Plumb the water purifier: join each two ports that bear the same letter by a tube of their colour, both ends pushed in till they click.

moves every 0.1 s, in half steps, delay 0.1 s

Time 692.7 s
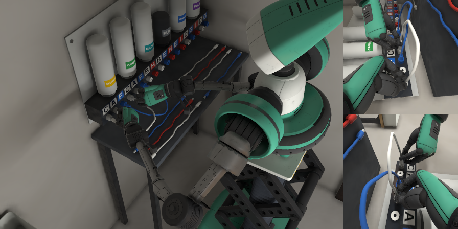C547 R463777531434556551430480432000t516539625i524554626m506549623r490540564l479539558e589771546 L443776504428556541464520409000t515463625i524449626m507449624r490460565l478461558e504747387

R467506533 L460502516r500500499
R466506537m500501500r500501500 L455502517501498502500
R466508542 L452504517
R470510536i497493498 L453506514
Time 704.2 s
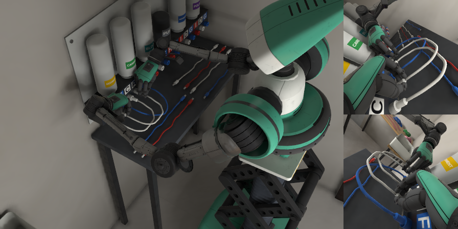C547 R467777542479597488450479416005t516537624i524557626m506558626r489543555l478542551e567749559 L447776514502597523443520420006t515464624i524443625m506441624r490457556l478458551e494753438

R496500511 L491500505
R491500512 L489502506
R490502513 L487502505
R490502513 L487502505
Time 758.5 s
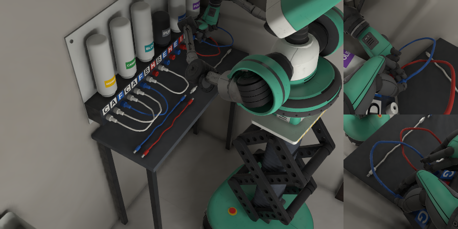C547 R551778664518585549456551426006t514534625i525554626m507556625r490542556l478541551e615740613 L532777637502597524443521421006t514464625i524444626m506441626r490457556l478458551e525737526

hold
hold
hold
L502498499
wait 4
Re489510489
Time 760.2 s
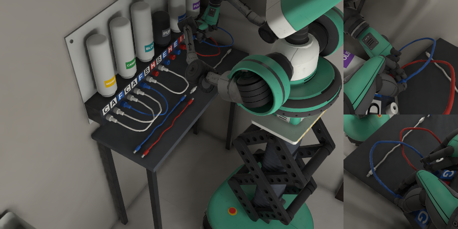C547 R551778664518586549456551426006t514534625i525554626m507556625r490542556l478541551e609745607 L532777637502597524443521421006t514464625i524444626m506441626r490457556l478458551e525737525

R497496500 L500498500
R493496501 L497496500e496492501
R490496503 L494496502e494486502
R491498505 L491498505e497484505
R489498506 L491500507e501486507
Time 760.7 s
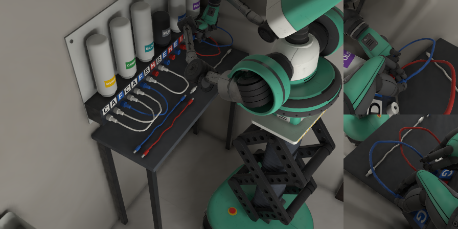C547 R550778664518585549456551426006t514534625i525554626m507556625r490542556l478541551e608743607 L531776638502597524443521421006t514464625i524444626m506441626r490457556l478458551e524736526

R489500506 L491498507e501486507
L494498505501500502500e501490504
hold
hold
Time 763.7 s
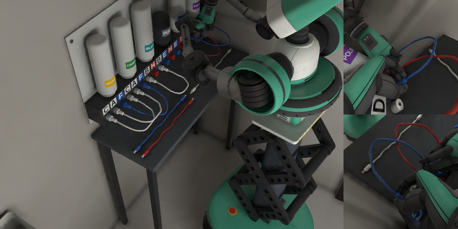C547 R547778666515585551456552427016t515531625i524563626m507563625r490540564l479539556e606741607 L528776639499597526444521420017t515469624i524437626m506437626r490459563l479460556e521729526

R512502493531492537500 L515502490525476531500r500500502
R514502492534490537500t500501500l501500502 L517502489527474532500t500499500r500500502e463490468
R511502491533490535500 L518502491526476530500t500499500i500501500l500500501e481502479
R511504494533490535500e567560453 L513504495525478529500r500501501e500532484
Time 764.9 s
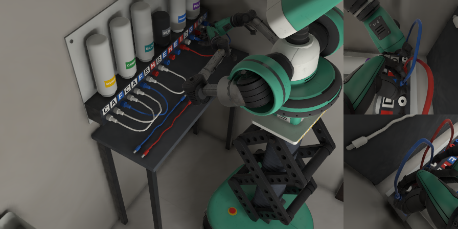C547 R551778664460532586429549449019t515530624i524564626m507564625r490540566l479539559e644773583 L532777637433556549467537413019t515470624i524437625m506436626r490460566l478461559e522747515

hold
Rt500502500i500497500m500499501 Lt500498500i500502500m500502500
R499502496t500505500i500494500m500496501 Lt500495500i500505500m500505500
R496502495t500505500i500494500m500495500 L500502500t500495500i500505500m500506500
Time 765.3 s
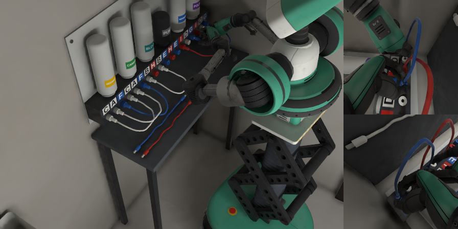C547 R551778664460532586429549449017t515531624i524562626m507564626r490540566l479539559e644773583 L532777637432556548468537413017t515469624i524438625m506437626r490460566l478461559e522747516

R496502495502502499500t500505500i500494500m500494500 Lt500495500i500505500m500506500
Rt500505500i500494500m500494500 Lt500495500i500505500m500506500
R499500498500500500500t500505500i500494500m500494500 Lt500495500i500505500m500506500
R500500500t500505499i499493499 Lt500495500i500506500m500501499
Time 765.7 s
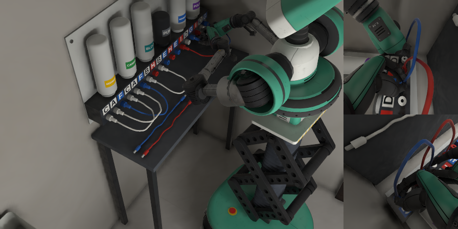C547 R550779664461532586429549450005t515536625i524555626m507557626r490540566l479539559e643773583 L532777637432556548467536413005t515464625i524444626m506443626r490460566l478461559e522747516

Rt500507500i499493499m500499499 Lt500493500i500506500
Rt500507498i499496499m499495498 L497500500t500492499i499506499
Rt500512496i498494498m499493497r500500498l500500499 Lt500490497i498505498m500504499
Ri498494498m500493498l500500498 Lt500486495i497507497m500506498r500499498l501500499
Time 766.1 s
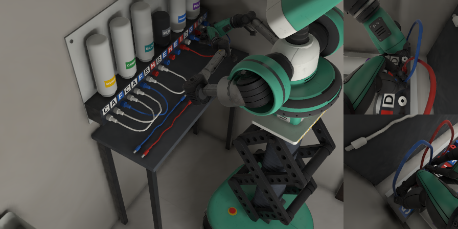C547 R551779663460532586429549449002t516536626i524551626m506555626r490540566l479539559e644773583 L532777637433556549467537413002t516463626i525447627m506444625r490460566l478461559e522747515

R497500505t500513496m500494498r500500497 L491500502l501499498
R493498511l501501498 L485500504t500488496r500500498
R486498518 L473502508500500500500m499505499
R477498523r500501499e474494513 L458506515r500500499
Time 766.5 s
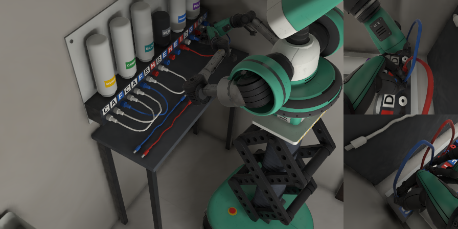C547 R550778664460532586429549449001t516535626i524550626m506552625r490540563l479540557e643773583 L532776637433556549467537413002t515463626i524446626m507445625r490460564l479460558e522747515

R473502527e471494512 L450510517
R468504527 L441512518
R469504532 L441510516i498507498
R472504535 L441510513
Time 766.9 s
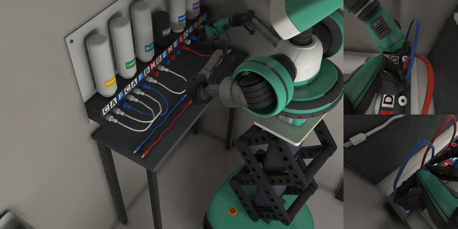C547 R550778665461532586429549449000t517535626i524550626m506548623r490541563l479540557e640772584 L530777638434556550465537414000t516462625i525446626m506451623r490459564l479460557e521747515

R469504532 L446512519
R464504526r500500501 L453512524
R470504521 L466512519
R482502516 L472510509
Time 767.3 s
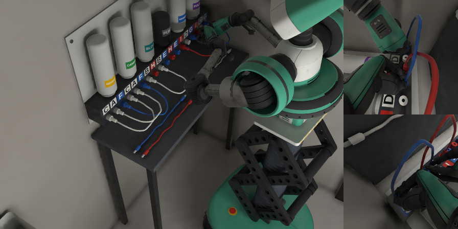C547 R549778665461533586429549449000t516534626i524549625m506548623r490541563l479540557e639772585 L529776638434556550466537414000t516461625i525445627m506450624r490459564l479460557e521746516

R485504517 L473510508
hold
hold
R484504512
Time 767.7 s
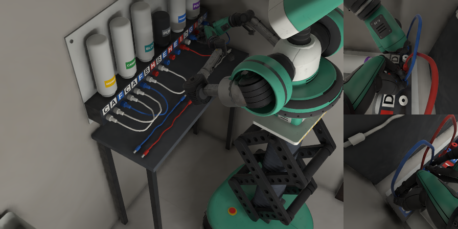C547 R549778665461532586429549449000t516534626i524549625m506548623r490541563l479540557e641772584 L529776638434556550466537414000t516461625i525445627m506450624r490459564l479460557e521747515

R485506507
R480506510
R475504517
R477502523
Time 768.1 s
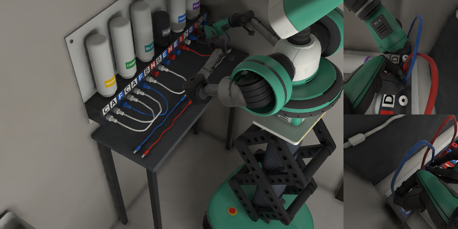C547 R549779665461532586429549449000t516534626i524549625m506547623r490541563l479540557e641773584 L529776638434556550466537414000t516461625i525445627m506450624r490459564l479460557e521747515

R479502524
R475502520
R473502514
R479502509
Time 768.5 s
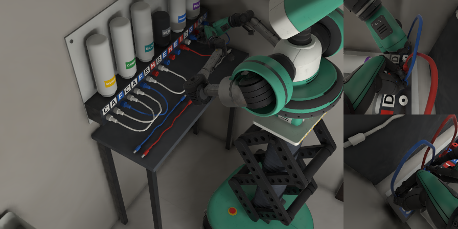C547 R549779665461533586429549449000t516534626i524550626m506547623r490541563l479540557e641772585 L529776638434556550466537414000t516461625i525445627m506450624r490459564l479460557e521747515

R488502507
R491502507e498500497
hold
hold
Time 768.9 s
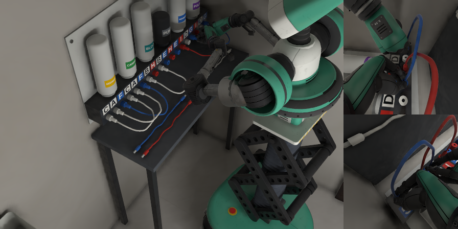C547 R549779665461532586429549449000t516534626i524550626m506548623r490541563l479540557e641773584 L529776638434556550466537414000t516461625i525445627m506450624r490459564l479460557e521747515

hold
R495502504l500500501
R500500497t500509497i499500499m500504501l500499501
R500502497t499501498i501507500m500511501r500500502l500500502
R500502500t500495499i500508499m500514502l500500502
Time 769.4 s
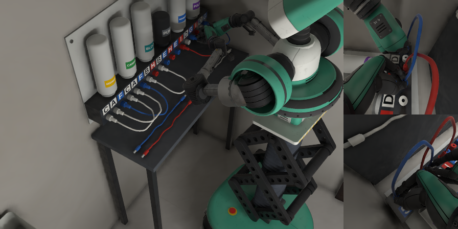C547 R549778664460532586429549449000t515536625i524551626m506549624r490541564l479540557e641773583 L529776638434556550466537414000t516461625i525445627m506450624r490459564l479460557e521747515

R504504502t501493499i500512499m500512501l500500502
R507504502r500499501
R504504502t500497500i500506500m500502500
R500504503i500501500
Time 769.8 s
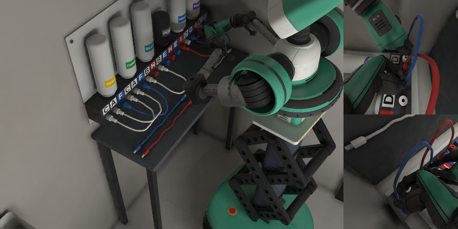C547 R551778663460532586429549449017t515530624i524562625m506563625r490541566l479540559e643773583 L529776638434556550466537414000t516461625i525445627m506450624r490459564l479460557e521747515

hold
Rt500501500
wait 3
R492506506
R491506507
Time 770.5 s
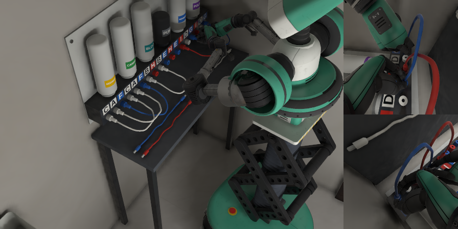C547 R552778663460532586429549449018t515530624i524564625m506564625r490540566l479539560e644773582 L529776638434556550466537414000t516461625i525445627m506450624r490459564l479460557e521747515

hold
hold
hold
R492504503499500498500t500503500i500497500m500496500
R490504503t500504500i500495500m500495500
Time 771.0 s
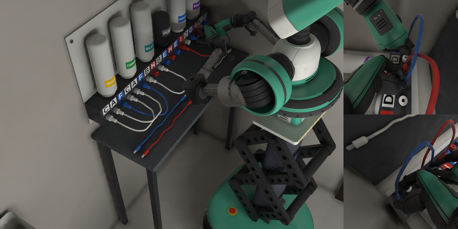C547 R551779664460532586429549449018t515530624i524563625m506563625r490540566l479539560e643773583 L529776638434556550466537414000t516461625i525445627m506450624r490459564l479460557e521747515

Rm500495500
Rt500504500i500495500m500495500
Ri500495500m500495500
Rt500504500i500495500m500495500
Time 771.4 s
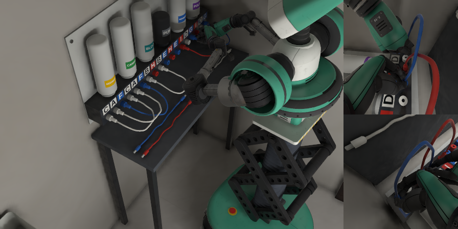C547 R550779664460532586429549449007t515535624i524558625m506557625r490540566l479539560e642773583 L529776638434556550466537414000t516461625i525445627m506450624r490459564l479460557e521747515

Rt500504500i500495500m500500499
Rt500505500i500495500m500500499
Rt500506499i500495499
Rt499507500i499494499
